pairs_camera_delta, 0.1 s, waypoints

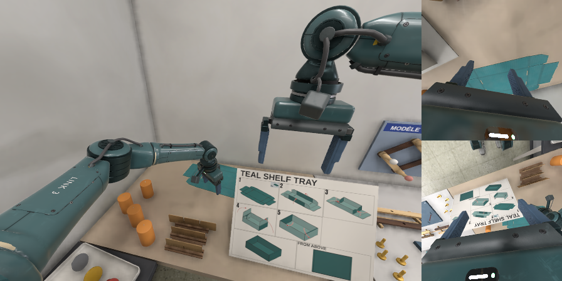R 166 42 311, 0 89 46, -96 -13 25, 110. L 5 203 691, 9 79 61, -65 -42 64, 76. Base. Head 16 27. Camera 1447, 0 -89 -45

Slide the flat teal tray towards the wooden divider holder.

R: position x=+0 y=+0 z=+2 rotation rx=-0.2 ry=+0.0 rz=+0.0 | L: position x=+0 y=+1 z=+1 rotation rx=-0.2 ry=+0.0 rz=+0.0 | base forward=+76 left=+13 turn_left=+2.7
